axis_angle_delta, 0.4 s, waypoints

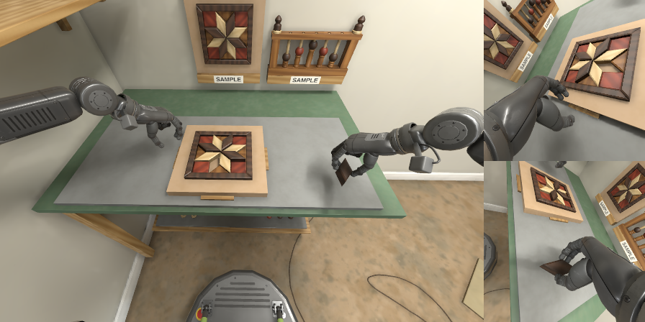R 418 -290 100, -1 1 -100, 63 78 0, 31, tips 15 23 124, 24 69 125, 6 69 126, -10 41 58, -21 41 53. L 522 240 104, 0 -1 -100, -72 70 -1, 42, tips 15 -18 125, 24 -75 125, 7 -76 126, -10 -40 66, -22 -40 58. Base. Head 1 47. Camera 106 1 519, 62 1 -78, 1 -100 0

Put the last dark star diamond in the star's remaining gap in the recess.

right position: 2.0 12.7 0.0; rotation: 0.06 0.55 -0.83 2.0; gripper: 1.6; thumb: 0.0 0.9 -0.2; index: 0.0 -0.4 -0.1; middle: 0.0 -0.5 -0.1; ring: -0.1 0.1 -0.2; little: 0.0 0.1 -0.2
left position: -0.3 3.9 0.0; rotation: 0.62 -0.03 -0.78 0.6; gripper: 4.2; thumb: 0.0 0.0 0.0; index: 0.0 0.0 0.0; middle: 0.0 0.0 0.0; ring: 0.0 0.0 0.0; little: 0.1 0.1 0.1
base: 0.0 0.0 0.0
